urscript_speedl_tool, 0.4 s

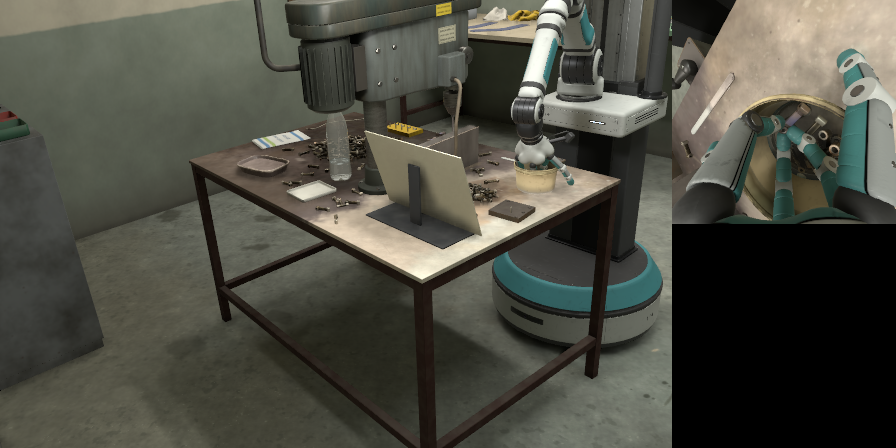R 534 699 1717, 27 89 36, -80 42 -43, 6, tips 0 -11 146, 90 -30 144, 6 9 146, -7 9 146, -89 -29 145. Base. Camera 728, -4 42 91, 100 9 0

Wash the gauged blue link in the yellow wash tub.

speedl(in_tool([-0.008, -0.004, -0.007, -0.03, 0.09, -0.20]), a=5)
rq_move(255)
set_thumb([0.000, 0.000, 0.000])
set_index([0.000, 0.000, 0.000])
set_middle([0.000, 0.000, 0.000])
set_ring([0.000, 0.000, 0.000])
set_little([0.000, 0.000, 0.000])
set_base([0.000, 0.000, 0.000])
